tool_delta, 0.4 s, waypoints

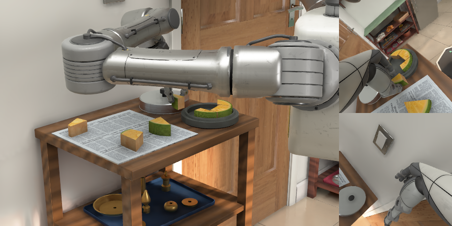R 27 216 1737, 0 100 0, -91 0 42, 104, tips 9 -10 133, 25 112 135, 7 113 135, -11 113 131. L 16 457 1456, 0 100 -1, -75 0 -66, 10, tips 15 -31 134, 17 -66 135, 7 -48 70, -11 -46 62. Camera 546, 0 33 94, 100 1 0

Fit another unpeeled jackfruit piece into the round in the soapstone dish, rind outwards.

R500500500500500500500 L496436505500499502490t500494499i500506499m500500500r500501500
